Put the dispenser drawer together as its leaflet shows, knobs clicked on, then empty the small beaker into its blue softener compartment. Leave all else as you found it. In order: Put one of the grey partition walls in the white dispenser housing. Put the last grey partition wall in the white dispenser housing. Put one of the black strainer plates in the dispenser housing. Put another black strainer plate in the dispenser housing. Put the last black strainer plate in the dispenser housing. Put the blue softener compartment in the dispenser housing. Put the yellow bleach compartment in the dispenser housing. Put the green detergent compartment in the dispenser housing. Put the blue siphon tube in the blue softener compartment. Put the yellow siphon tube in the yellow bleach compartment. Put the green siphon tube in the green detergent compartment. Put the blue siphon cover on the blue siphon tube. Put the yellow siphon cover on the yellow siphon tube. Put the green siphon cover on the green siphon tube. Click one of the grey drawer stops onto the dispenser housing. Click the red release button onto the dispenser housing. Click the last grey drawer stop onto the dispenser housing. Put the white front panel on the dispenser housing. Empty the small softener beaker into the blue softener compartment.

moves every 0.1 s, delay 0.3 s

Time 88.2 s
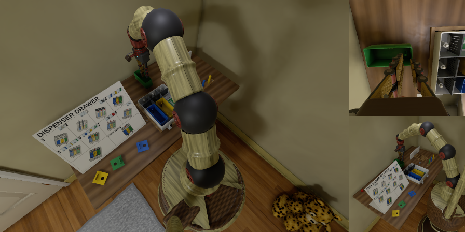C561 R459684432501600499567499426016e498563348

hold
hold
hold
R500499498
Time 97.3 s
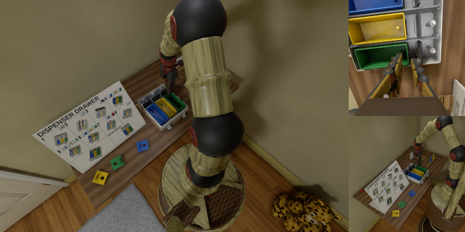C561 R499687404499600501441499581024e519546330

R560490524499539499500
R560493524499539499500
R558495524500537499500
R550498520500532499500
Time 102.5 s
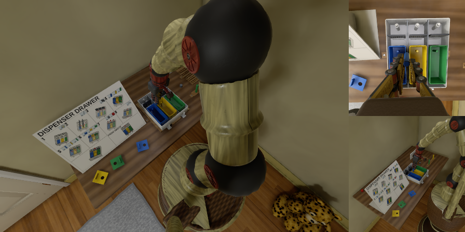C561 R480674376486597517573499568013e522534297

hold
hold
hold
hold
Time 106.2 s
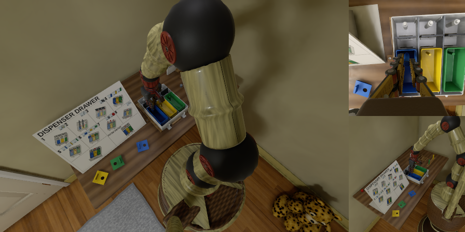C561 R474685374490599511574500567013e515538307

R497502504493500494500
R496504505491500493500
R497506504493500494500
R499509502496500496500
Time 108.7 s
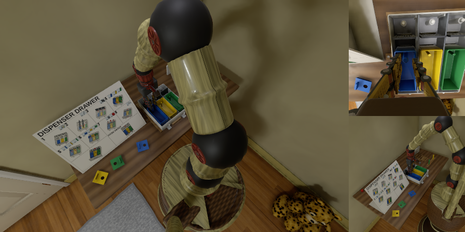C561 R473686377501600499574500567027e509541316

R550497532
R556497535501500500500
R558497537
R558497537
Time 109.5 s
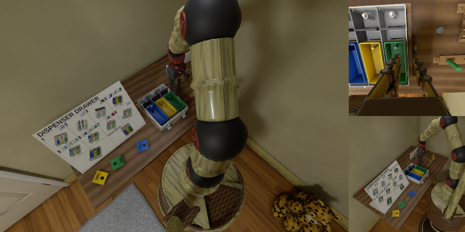C561 R510683402500600498574501567028e522543326

R558497537
R557497537
R555497536
R548497530502500499500
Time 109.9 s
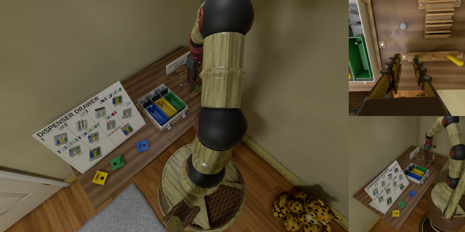C561 R535682418499600498574502567028e532547335

R540497524
R528497517
R517497511
R507498505
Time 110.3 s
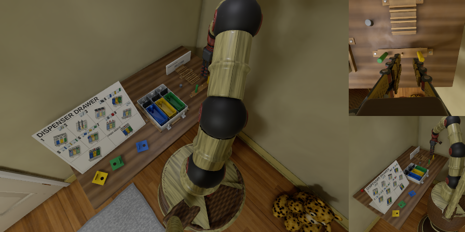C561 R557681432499600499574501567028e542555345

hold
hold
hold
hold
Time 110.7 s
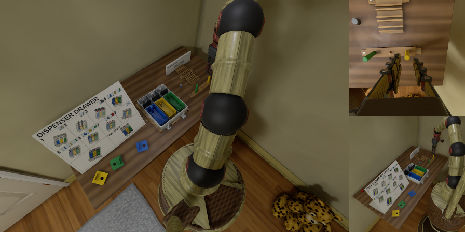C561 R563681437499600500574501567028e546558348

hold
R499498498
hold
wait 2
R501504498
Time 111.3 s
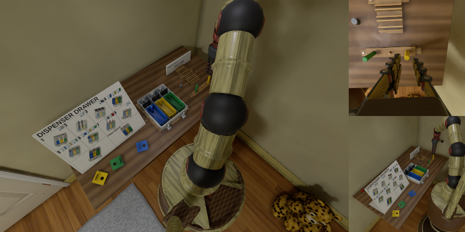C561 R563681437500600500574500567028e546558348

R501510498
R501517498
R501520499
R501518498
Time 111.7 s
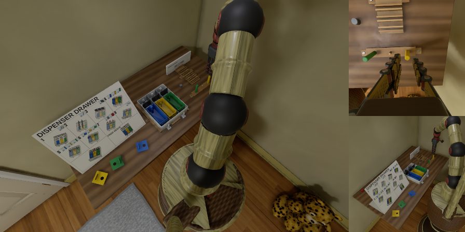C561 R563682437500600500574500567028e546558349

R500513499500500500472
R500506498
R500502498
hold
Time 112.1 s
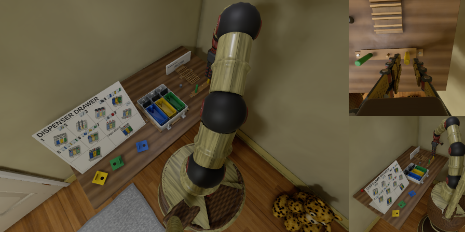C561 R563690437500600500574500567028e547562351

R500499499
Re500499505
hold
hold
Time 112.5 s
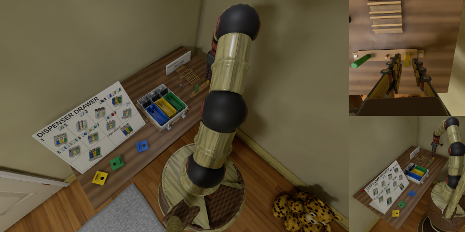C561 R564693436500600500574500567023e547563352

hold
hold
R500490498
R500480498
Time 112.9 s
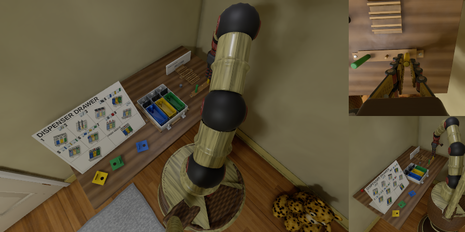C561 R564693437500600500574500567013e547562353

R500468499
R499463498
R494467496501500500500
R488477490
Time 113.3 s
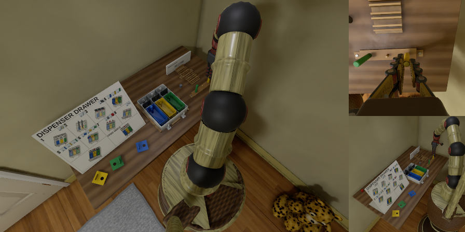C561 R564689436500600500574500567013e546561351

R478484483501500501500
R468487477502500502500
R457487469503500503500
R449485463503500504500
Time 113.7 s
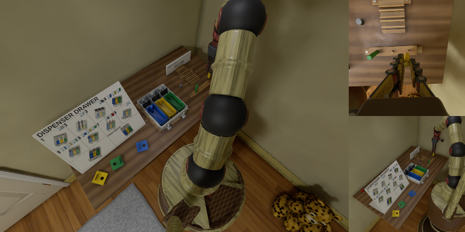C561 R561677435500600501574500567013e544554345

R445486459503500505500
R444489459503500505500
R444494459503500505500
R443497459503500505500
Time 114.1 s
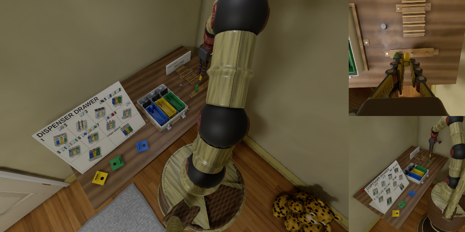C561 R544672423496600505574499567013e537545332

R443502459503500505500
R443505459504500505500
R446507461504500505500
R450507464503500504500
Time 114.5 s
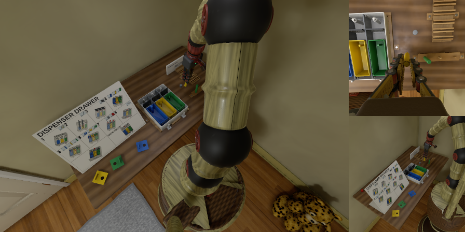C561 R520669407491599511574500567013e530537316

R458506470502500504500
R468506477e493497494
R480506485501500503500
R490506493
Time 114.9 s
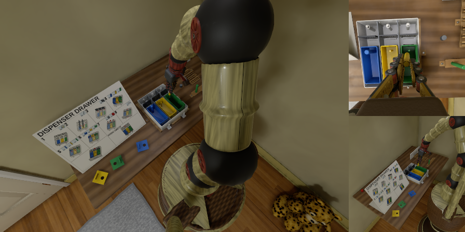C561 R498672391486598517575499567013e525534304

R497504496
hold
hold
hold
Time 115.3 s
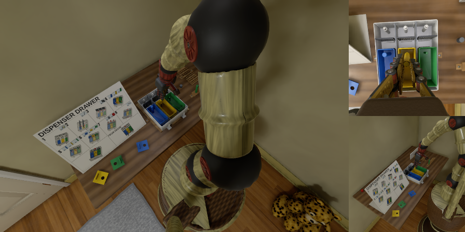C561 R488676384483597519575500567013e523534302

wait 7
R501499500
hold
hold
hold
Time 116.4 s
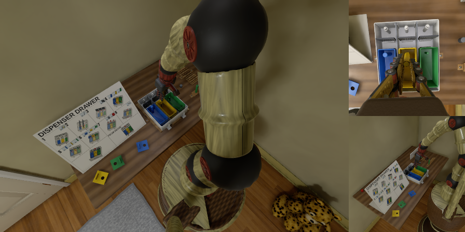C561 R488677384482597519575501567013e523535302

R501504499
R502510499
R502513499
R501512499
R501508499
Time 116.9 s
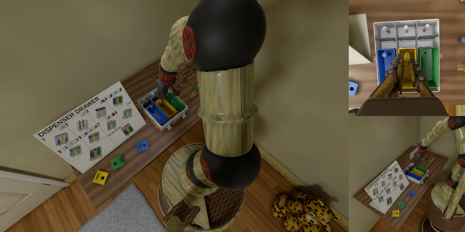C561 R488678384482597518575501567013e523535303

R501504499
R500502499
R500502499
R500501500
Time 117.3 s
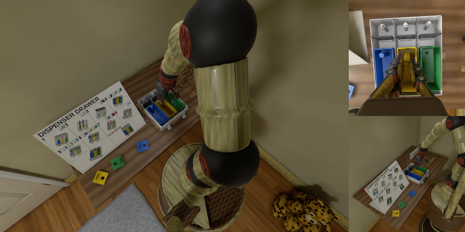C561 R488683384482597518575501567013e522537306

R499501501
hold
R498502502
hold
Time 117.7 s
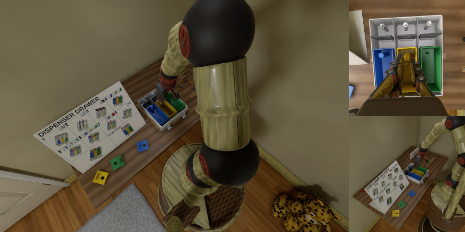C561 R488684384482597519575501567013e521537308

R499499501499500500500
R498499502496500497500
R497499503494499494500
R498500502495500495500
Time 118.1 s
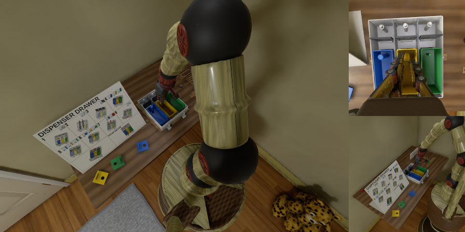C561 R487685385483597518575501567012e521538309

hold
hold
hold
R501498499
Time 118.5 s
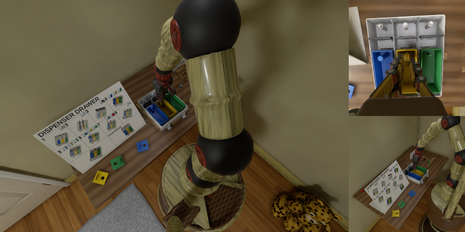C561 R486686386489599511575501567012e518538313

hold
R499499501498500499500
R497500502495499496500
R496503504493499493500
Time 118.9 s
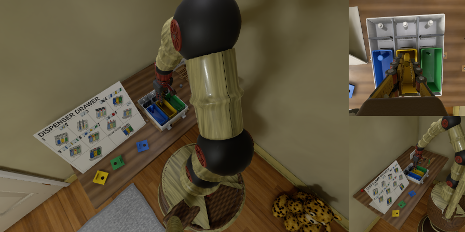C561 R486685386489599512575501567012e518538313

R496506505492500493500
R498507504494500494500
R500509501497500497500
R501509499
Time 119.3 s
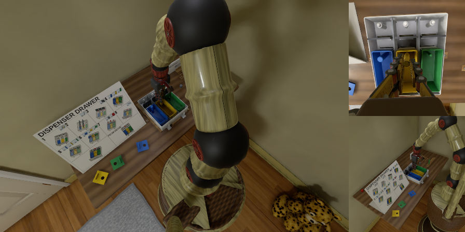C561 R485687387495600504574501567012e515540318

R501508498
R500506498
R500504499
hold
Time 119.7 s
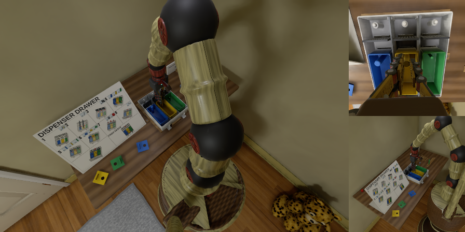C561 R485691388499600499574501567012e512543323

hold
R501499499500500500512
R501500499
hold
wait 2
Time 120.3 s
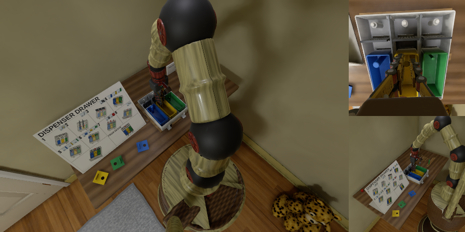C561 R485693388499600499574501567012e512544325

R500498499
R500490499
R501482500500500500503
R505479501
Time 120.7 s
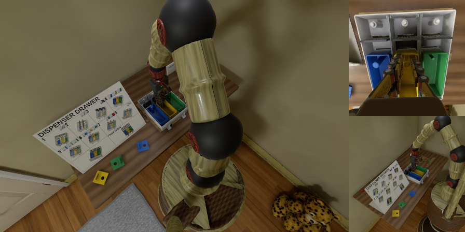C561 R485693388499600499574501567023e512545325

R510481504
R519487509
R529493515
R541496521
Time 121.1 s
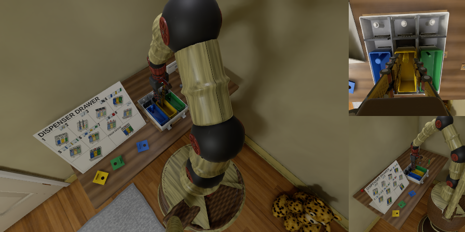C561 R486687388499600499574501567028e513542322

R551496526501500499500
R557495529
R560496529
R560496530
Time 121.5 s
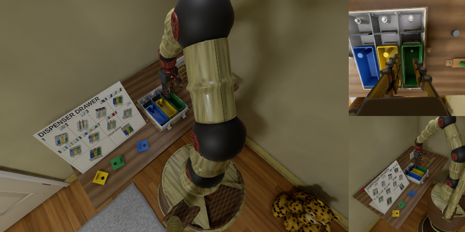C561 R500684396499600499574502567028e519542323

R557496529
R550496525501499499500
R541496520
R528496513
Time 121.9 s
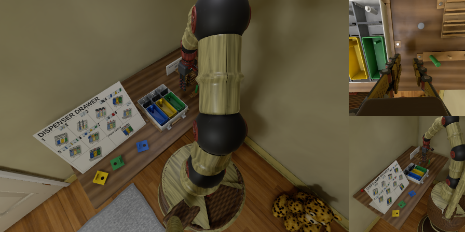C561 R524683409499600499574501567028e528544330

R517497508
R508498503
hold
R500498499
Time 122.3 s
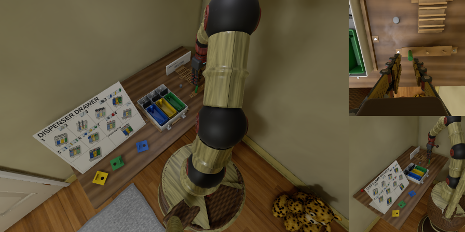C561 R540682416499600499574501568028e534547335

hold
hold
hold
hold
R499498498
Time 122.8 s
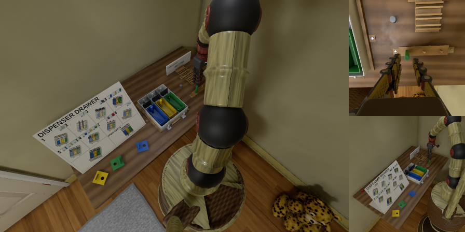C561 R541682417500600500574500568028e535547336

hold
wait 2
R501504499
R501510498
R501518497
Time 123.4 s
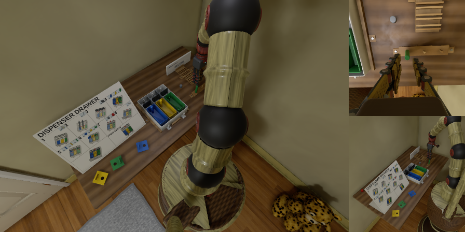C561 R541682417500600500574500568028e535547336

R501520497
R501518497
R501513498501500500472
R501507499
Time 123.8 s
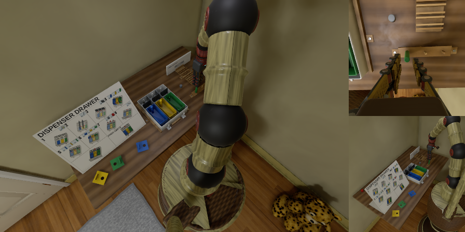C561 R541688417500600500574500568028e536549338

R500502498
hold
R500499499
hold
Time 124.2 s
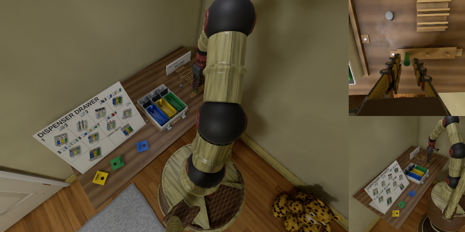C561 R542693417500600500574500568028e536552341

hold
hold
hold
hold
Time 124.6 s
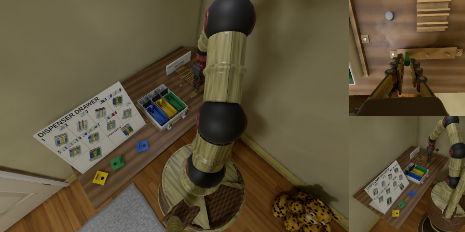C561 R542693417500600500574500568014e536552341

R500490498
R500480498
R500469499
R499465498
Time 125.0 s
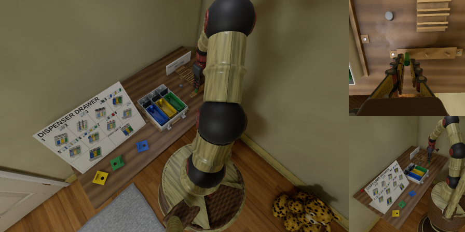C561 R542693417500600500574500568013e536552341

R495469496
R489478493500500501500
R478488488502500503500
R467494482504500504500
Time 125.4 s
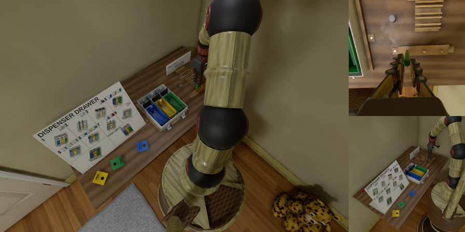C561 R541681417500600501574499568013e536547335

R456496475506500505500
R447494471507501507500
R445495469507501508500
R448495471506500507500
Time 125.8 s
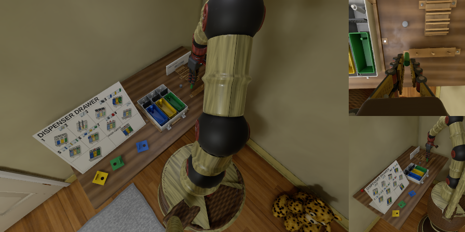C561 R530677411496600505574499568013e533542327

R457497476505500506500
R467497482503500505500
R480501488502500504500
R490503494
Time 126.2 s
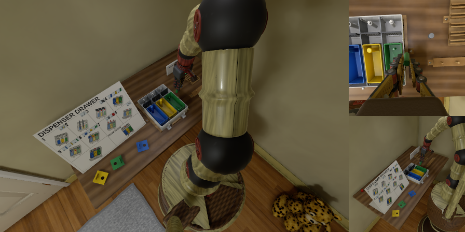C561 R509675400488598515574499567013e527537314

R497503497
hold
hold
hold
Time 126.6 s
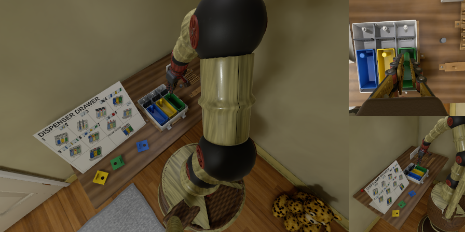C561 R501676395484597518575500567013e526536310

R500498499
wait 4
R501504499
R501510499
R501514499
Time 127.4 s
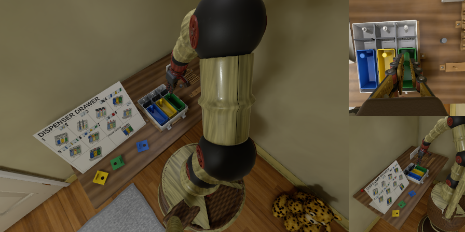C561 R501677395484597518575500567013e525536310

R501512499
R501508498
R500504498
R500503499
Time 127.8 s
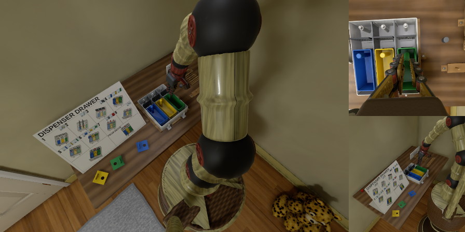C561 R501682395484597518575501567013e525538312

R500502499
R499501500
R499500500
R499500500
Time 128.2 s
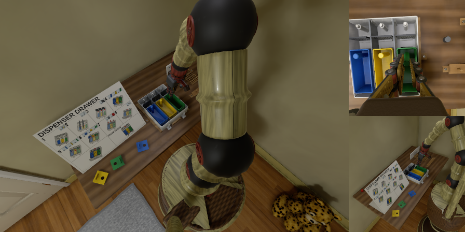C561 R501684395484597518574500567013e525539314

R499499500
R498499500
R498499501500499500500
R497500502497499498500
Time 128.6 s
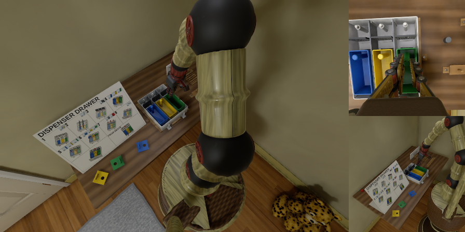C561 R500685396484597518575500567013e524539315

R497500503494500495500
R498499502495500495500
R500498500498500498500
hold
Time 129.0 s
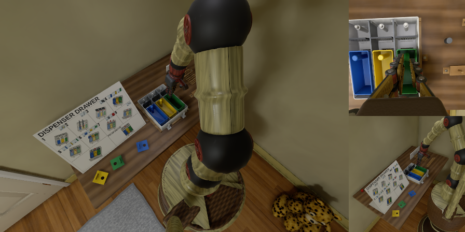C561 R499685397486598514574501567013e523540317

hold
hold
hold
R497501502496500496500
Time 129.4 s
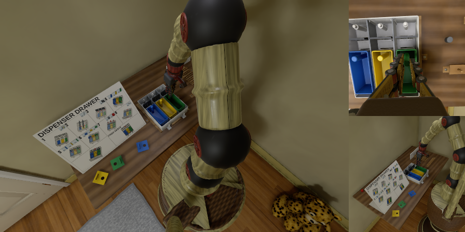C561 R499685397489599511574501567013e522540320

R496502504493500493500
R495504505492500493500
R496506503493500494500
R498508501496500496500
